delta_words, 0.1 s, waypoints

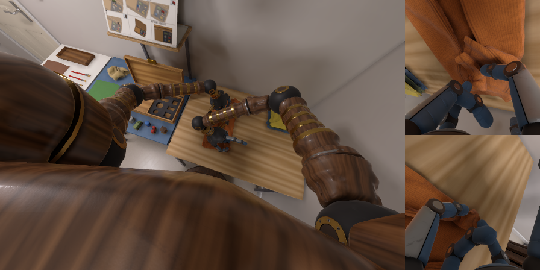R 170 878 270, 68 70 -22, -32 1 -95, 31, tips 0 -24 176, 140 0 161, 0 27 179, 26 0 113. L 170 877 562, 46 89 8, -87 47 -15, 30, tips 0 35 180, -26 0 114, 0 -15 179, -141 0 161. Base. Head 18 69. Camera 932, 0 93 36, 100 0 0

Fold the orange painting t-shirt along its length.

R up 2 tipaway 0 open 1t500500500i500500500m500499500r500500501 L up 2 ccw 1 close 1t500500499i500500501m500500499r500500500 B500500500 E500495
